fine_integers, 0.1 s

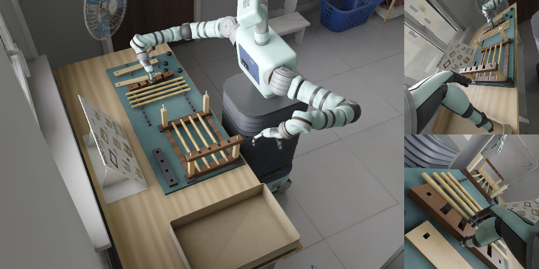R 507 -338 46, 0 9 -100, 0 100 9, 29, tips 10 20 107, 19 61 107, 4 62 108. L 299 463 281, 0 0 -100, -76 64 0, 81, tips 13 10 103, 18 -89 104, 3 -90 105. Base. Camera 962 1222 1489, -28 -58 -76, -90 43 1
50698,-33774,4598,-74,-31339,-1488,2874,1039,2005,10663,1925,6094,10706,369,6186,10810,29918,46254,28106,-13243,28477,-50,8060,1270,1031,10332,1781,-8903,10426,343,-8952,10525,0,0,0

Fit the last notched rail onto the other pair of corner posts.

50553,-32947,7036,-44,-31334,-1519,1403,1044,4246,10124,1863,5163,10508,384,5137,10524,29901,46243,28125,-13245,28476,-62,8060,1270,1031,10332,1782,-8903,10426,343,-8952,10525,2,-4,-1
